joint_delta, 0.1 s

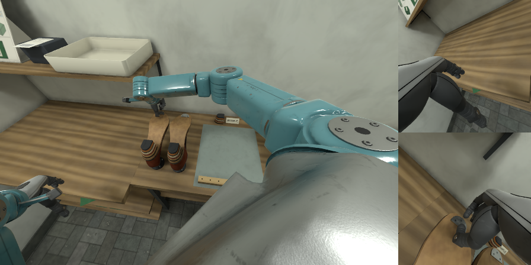R joints 84 28 -90 72 45 -86 97, 624 -258 182, 0 -1 -100, 66 -75 0, 9, tips 18 29 107, 18 62 108, 7 43 74. L joints 25 9 -15 120 4 -101 17, 482 184 187, 0 0 -100, -100 0 0, 96, tips 15 12 123, 21 -106 124, 4 -106 125. Torso joints 356. Base. Head -42 49. Camera 109 -52 626, 48 -44 -76, -67 -74 0

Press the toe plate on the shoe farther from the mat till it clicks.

R497499499498498502501495t500503500i500495500m500500500 B500500500 E501500
